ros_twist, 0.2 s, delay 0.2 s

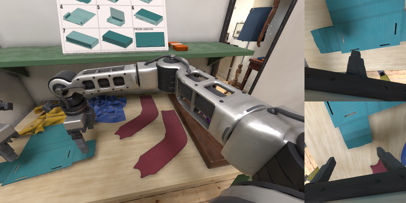R 500 -65 91, 0 0 -100, 91 -42 0, 100. L 564 144 90, 0 -1 -100, -69 -72 0, 0. Base. Head -38 33. Camera 111 -54 446, 66 -52 -55, -62 -79 0

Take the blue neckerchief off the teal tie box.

right_twist: {linear: {x: 0.000, y: 0.000, z: 0.000}, angular: {x: 0.00, y: 0.00, z: 0.00}}
right_gripper: {position: 0.100}
left_twist: {linear: {x: 0.000, y: 0.000, z: 0.000}, angular: {x: 0.00, y: 0.00, z: 0.00}}
left_gripper: {position: 0.000}
cmd_vel: {linear: {x: 0.033, y: -0.001}, angular: {z: 0.14}}
head: {pan: 0.00, tilt: 0.00}
